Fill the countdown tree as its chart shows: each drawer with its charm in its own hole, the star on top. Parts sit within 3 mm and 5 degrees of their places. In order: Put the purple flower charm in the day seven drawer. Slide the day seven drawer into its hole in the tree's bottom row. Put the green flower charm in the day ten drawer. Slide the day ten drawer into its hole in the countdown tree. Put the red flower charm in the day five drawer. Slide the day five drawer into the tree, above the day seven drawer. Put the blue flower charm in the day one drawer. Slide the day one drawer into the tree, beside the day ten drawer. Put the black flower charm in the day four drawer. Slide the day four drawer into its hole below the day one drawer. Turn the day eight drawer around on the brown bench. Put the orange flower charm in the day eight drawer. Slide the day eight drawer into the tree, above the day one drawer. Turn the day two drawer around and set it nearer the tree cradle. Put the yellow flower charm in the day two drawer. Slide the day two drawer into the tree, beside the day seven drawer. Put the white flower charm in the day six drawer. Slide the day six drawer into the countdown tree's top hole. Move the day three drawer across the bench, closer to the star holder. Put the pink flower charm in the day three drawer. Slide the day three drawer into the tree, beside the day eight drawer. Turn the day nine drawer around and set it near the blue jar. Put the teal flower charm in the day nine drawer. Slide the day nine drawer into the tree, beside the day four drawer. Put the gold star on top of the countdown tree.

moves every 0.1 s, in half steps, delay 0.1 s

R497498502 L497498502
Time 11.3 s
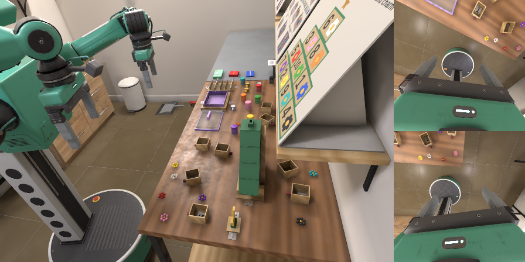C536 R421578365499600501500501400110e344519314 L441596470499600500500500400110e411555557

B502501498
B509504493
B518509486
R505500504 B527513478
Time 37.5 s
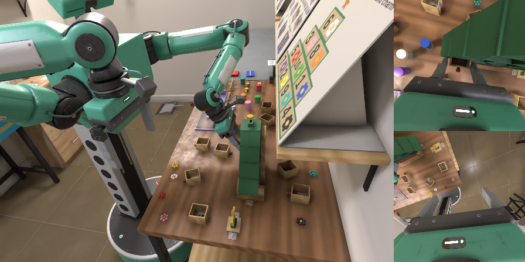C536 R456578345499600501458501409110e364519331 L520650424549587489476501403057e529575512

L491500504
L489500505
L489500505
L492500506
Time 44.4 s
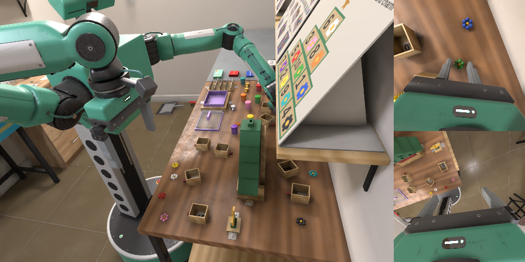C536 R456578345499600501458501409110e364520331 L579671481532591528565501424039e527587545

L498500501500500500461
L498498501
hold
hold
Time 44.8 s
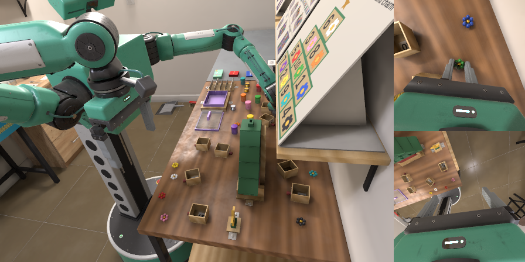C536 R456578345499600501458501409110e364520331 L579673481532591528565501424027e527588545

L499496503
L499484503
L497472502499502498500
L491468508499512498500
L484468520500526500500
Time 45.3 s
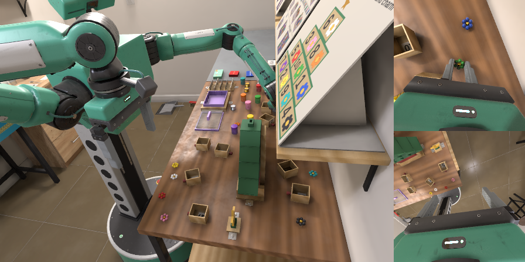C536 R456578345499600501458501409110e364520331 L578670481533590527564500423026e527587546

L472458540501538502500
L458448559499546503500
L462452554498556501500e457468598
L473470542500564500500
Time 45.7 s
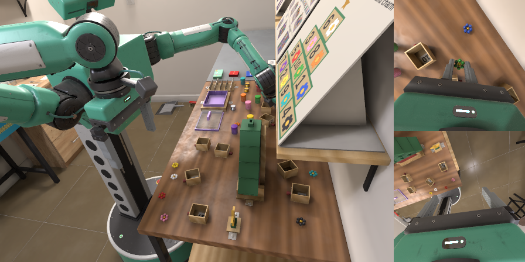C536 R456578345499600501458501409110e364520331 L574662487538590520546500411026e521582562

L481490539501566502500
L480506549501566502500
L475512560500560500500
L471514565500552500500
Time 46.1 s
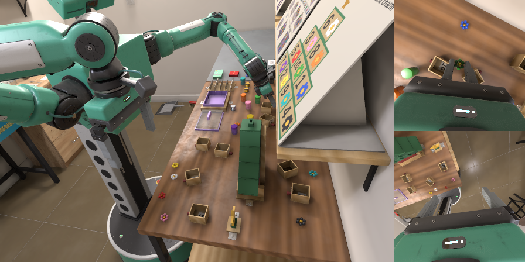C536 R456578345499600501458501409110e364519331 L568658498542591498493500400026e510579582

L477512552500538500500
L485510532500522500500
L493506514500510500500
hold
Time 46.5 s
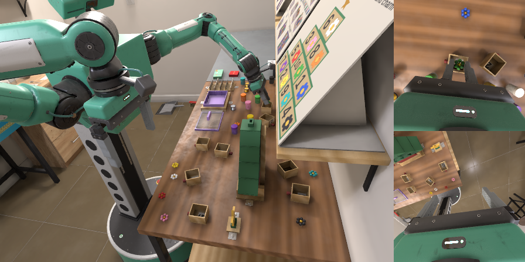C536 R456578346499600501458501409110e364519331 L563661509540591485464500407026e499581595

hold
hold
hold
L500498500500498500500
L505498497
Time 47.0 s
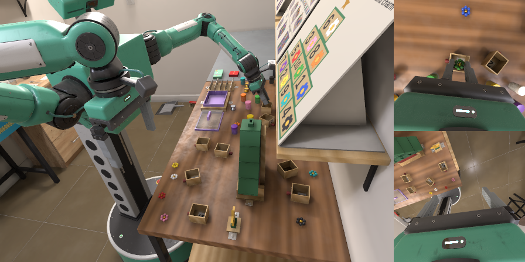C536 R456578345499600501458501409110e364519331 L563661510540591485464500407026e498581595

L505500497500498500500
L502504499500498500500
L500506500
L498508501
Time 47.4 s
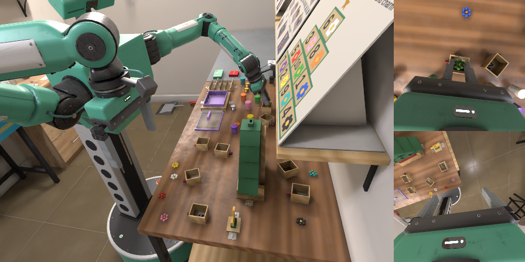C536 R456578345499600501458501409110e364519331 L564662510539591485465500406026e499581594

L498508501
L498508501
L498510501e508498494
L498510501e507496493
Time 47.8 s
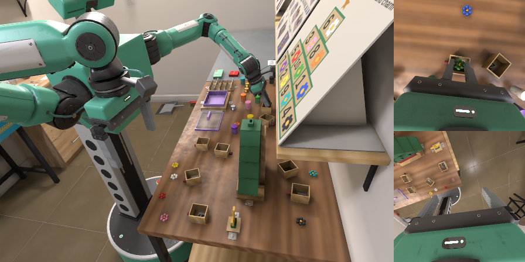C536 R456578345499600501458501409110e364519331 L564664510539591485465500406026e500582594

L499506498
L497508499
L498508501
L498508501
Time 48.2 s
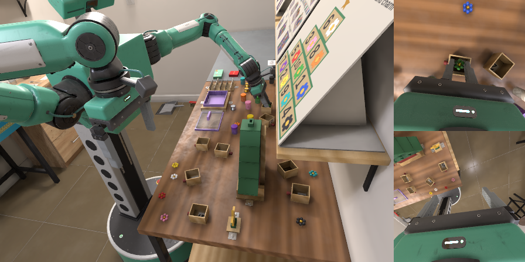C536 R456578345499600501458501409110e364519331 L564667510540591485465500406026e501581593

L497508499
L497510499
L497508499500500500510
L498502501500500500507
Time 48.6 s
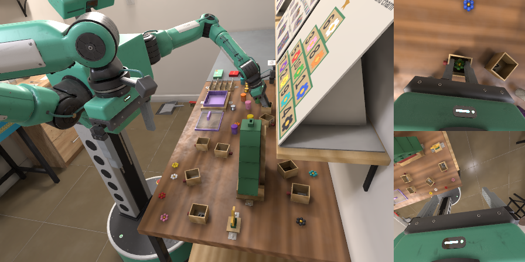C536 R456578345499600501458501409110e364519331 L564669510540591485465500406026e501582592

hold
hold
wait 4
L498498501500500500494
hold
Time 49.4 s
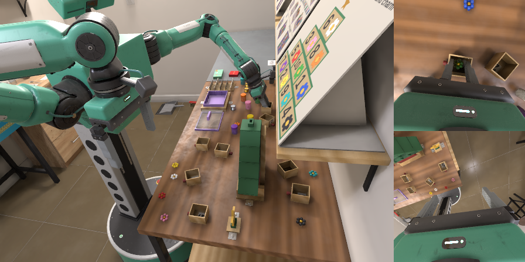C536 R456578345499600501458501409110e364519331 L564669510539591485465500406029e501582592

L499498498
L499498498
hold
hold
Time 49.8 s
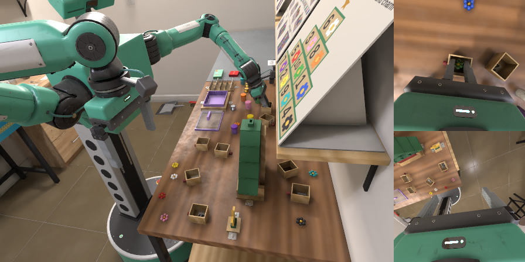C536 R456578345499600501458501409110e364519331 L564669510539591485465500406023e501582592

L498482501
L498464501
L497458499502504499500
L497462499501512497540
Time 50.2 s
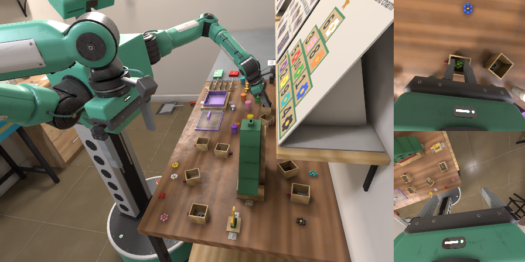C536 R456578345499600501458501409110e364519331 L564665510539591485465500406023e500582593

L501472502499530498540
L501484504499548498535
L501492504498560497500
L501494504498564497500
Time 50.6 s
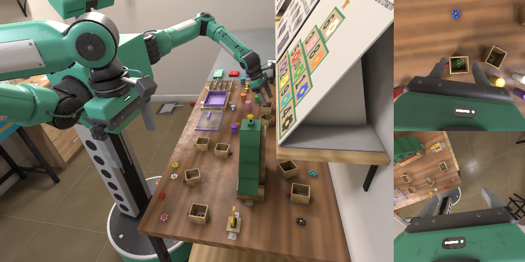C536 R456578345499600501458501409110e364519331 L565660510535590474441500419066e497581597

L499494506498566497500
L500494507498568497500e498498504
L499496506496566498500
L497496507497566499500
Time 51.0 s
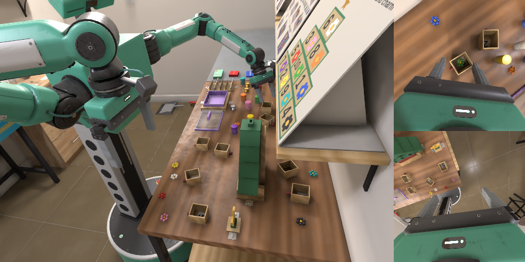C536 R456578346499600501458501409110e364519331 L565659511520589458409500458066e494581599

L497496509497568499500
L497494509497568499500
L494496509497564499500e529500476
L494498509497560499500e529500471
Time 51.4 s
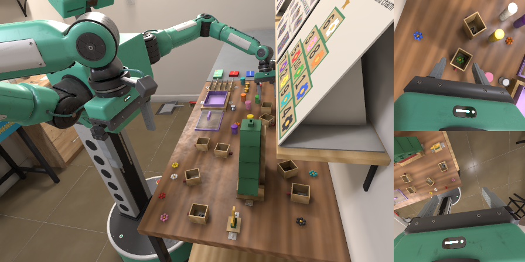C536 R456578346499600501458501409110e364519331 L564658513496587451400500507066e497582596

L497496507497544499500e525502476
L496498505498528501500
L497498502500514500500
hold
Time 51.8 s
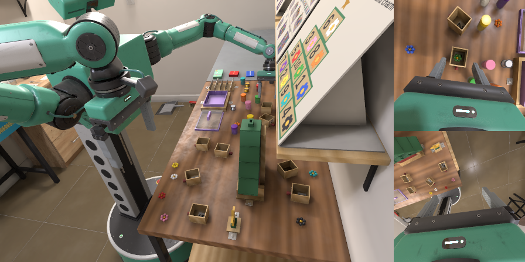C536 R456578345499600501458501409110e364520331 L564658514482586452406500535066e501582592

hold
hold
hold
L499510498
L499522498500498500500
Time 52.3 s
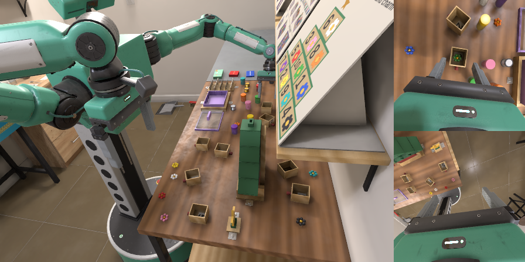C536 R456578345499600501458501409110e364520331 L564658514482586453407500537066e502582592

L501534497502498499500
L501540497502498499500
L499534498
L497522499
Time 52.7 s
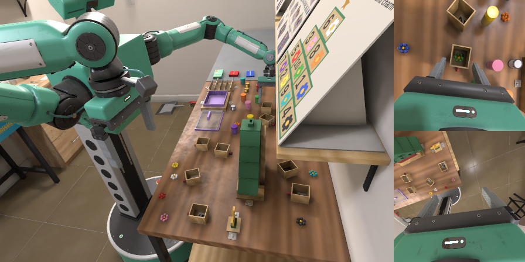C536 R456578345499600501458501409110e364520331 L564665514482587453406500535066e503584590

L498508501
hold
hold
L497498499500500500460
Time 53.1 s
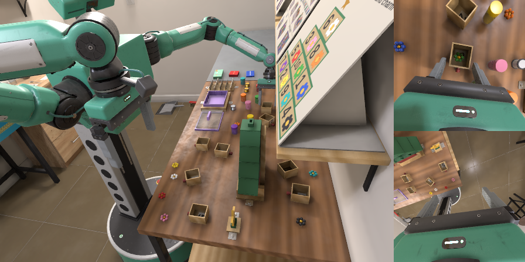C536 R456578346499600501458501409110e364520331 L564669514482587453406500535066e504585589

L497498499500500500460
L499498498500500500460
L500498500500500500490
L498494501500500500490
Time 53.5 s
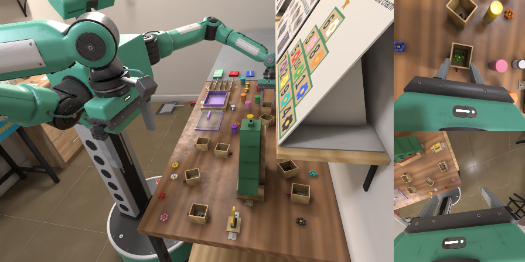C536 R456578346499600501458501409110e364520331 L564669514482587453406500535047e504586589

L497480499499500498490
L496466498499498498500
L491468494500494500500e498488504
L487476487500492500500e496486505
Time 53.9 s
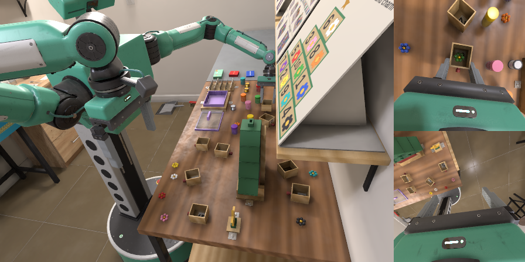C536 R456578346499600501458501409110e364520331 L564664513483586453406501534047e503585591

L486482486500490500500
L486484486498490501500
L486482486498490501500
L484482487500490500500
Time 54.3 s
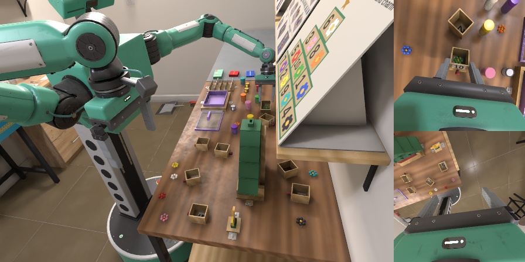C536 R456578345499600501458501409110e364519331 L562661510486586451404500527047e501582593

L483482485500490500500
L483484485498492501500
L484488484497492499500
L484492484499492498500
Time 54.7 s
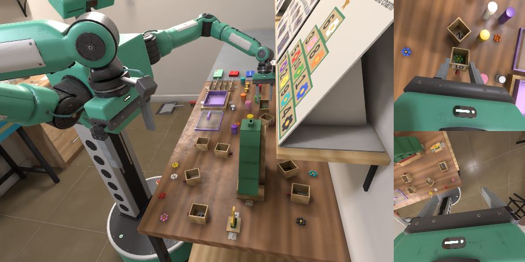C536 R456578345499600501458501409110e364519331 L558657507490586450402500520047e499582594

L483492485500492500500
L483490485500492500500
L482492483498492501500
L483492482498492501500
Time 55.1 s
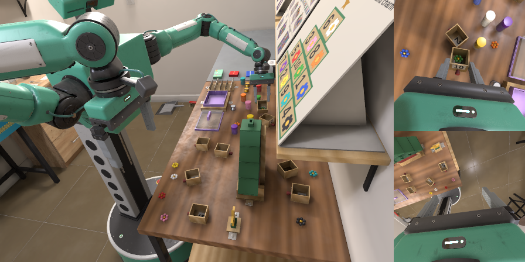C536 R456578345499600501458501409110e364519331 L556656504493586450401500515047e498581596

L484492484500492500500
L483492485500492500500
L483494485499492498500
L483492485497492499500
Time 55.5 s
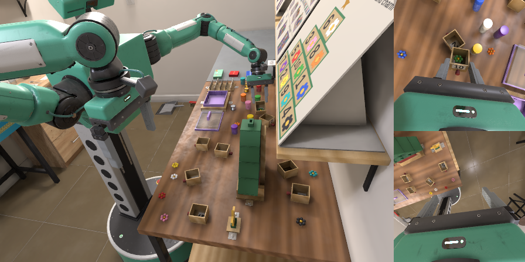C536 R456578345499600501458501409110e364519331 L552655500496586449400500508047e497581596

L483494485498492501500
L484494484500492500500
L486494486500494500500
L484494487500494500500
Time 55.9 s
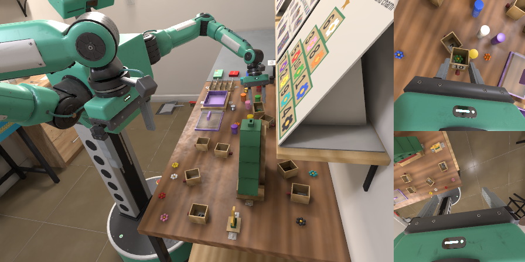C536 R456578346499600501458501409110e364519331 L549654497499586448400500502047e496581597

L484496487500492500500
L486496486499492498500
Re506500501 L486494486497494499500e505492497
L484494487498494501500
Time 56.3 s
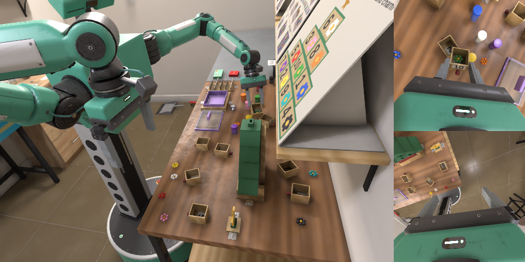C536 R456578345499600501458501409110e364519331 L546654494503585448400500496047e496581597

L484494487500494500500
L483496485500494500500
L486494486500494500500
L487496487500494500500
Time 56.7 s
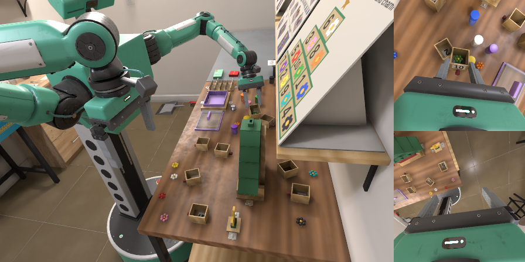C536 R456578345499600501458501409110e364519331 L543653490505585448400500491047e496580597

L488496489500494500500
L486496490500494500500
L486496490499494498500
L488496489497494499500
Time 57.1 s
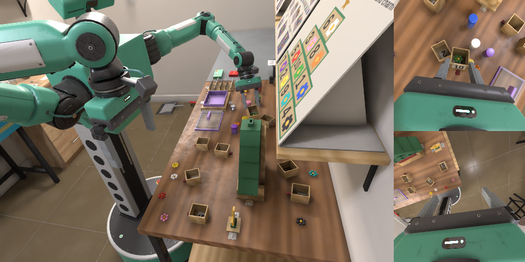C536 R456578345499600501458501409110e364519331 L541652488507585448401500486047e497579596

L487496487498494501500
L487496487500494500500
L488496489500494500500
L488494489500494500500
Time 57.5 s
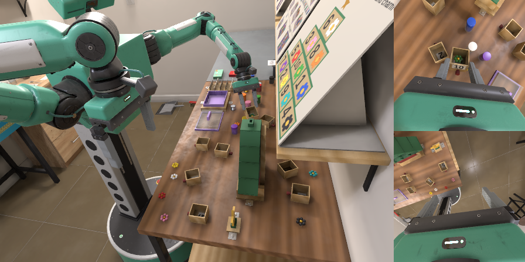C536 R456578345499600501458501409110e364519331 L538652485510585448402500482047e498579596

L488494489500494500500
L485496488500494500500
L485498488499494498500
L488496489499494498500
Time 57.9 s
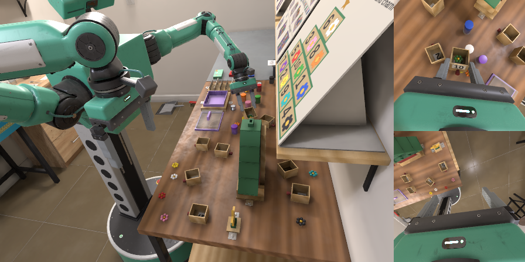C536 R456578345499600501458501409110e364519331 L536651483512585449403500477047e498579595

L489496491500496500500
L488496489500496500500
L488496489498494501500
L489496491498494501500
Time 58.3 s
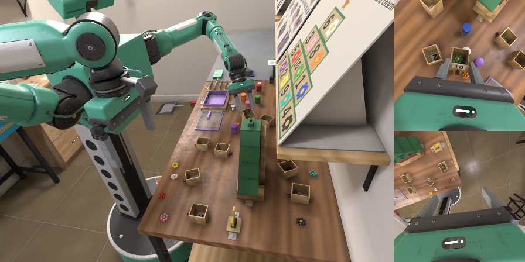C536 R456578345499600501458501409110e364519331 L534651480514585449404500473047e499579594

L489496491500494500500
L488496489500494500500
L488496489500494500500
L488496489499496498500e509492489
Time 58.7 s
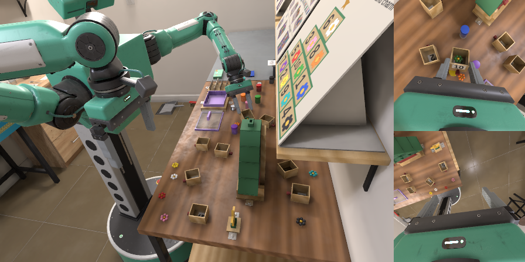C536 R456578345499600501458501409110e364519331 L532651478516585449405500469047e501579593

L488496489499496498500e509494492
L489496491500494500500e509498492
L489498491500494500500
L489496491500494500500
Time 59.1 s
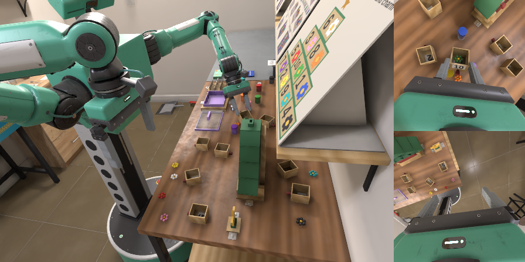C536 R456578345499600501458501409110e364519331 L530650475519584450406500465047e502579591

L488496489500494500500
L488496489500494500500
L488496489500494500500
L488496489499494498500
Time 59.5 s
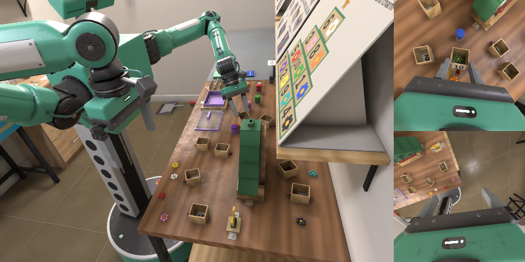C536 R456578345499600501458501409110e364519331 L528650473521584451408500461047e504579589

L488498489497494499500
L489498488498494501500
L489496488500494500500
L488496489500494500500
